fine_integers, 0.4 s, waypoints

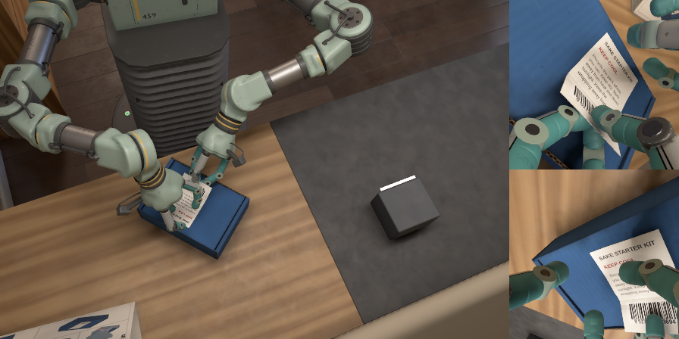R 623 -71 967, 25 27 -93, -95 26 -18, 47, tips 0 -32 147, 28 16 146, -27 16 147. L 547 -22 934, 51 -58 -64, 42 -48 77, 0, tips 0 6 147, 5 -6 146, -6 -4 148. Base. Camera 980 -70 2024, -36 16 -92, 26 96 6
62333,-7109,96659,-17099,21717,818,4745,0,-3184,14667,2754,1582,14636,-2742,1566,14676,54697,-2175,93401,21475,8085,3799,0,0,606,14722,489,-560,14594,-619,-404,14751,0,0,0

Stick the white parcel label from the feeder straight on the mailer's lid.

62804,-6381,93080,-17044,21713,719,4766,0,-3198,14673,2784,1598,14645,-2725,1562,14649,54690,-2209,93418,21479,8079,3805,576,0,-913,13848,-913,529,13592,790,987,13647,4,-1,0
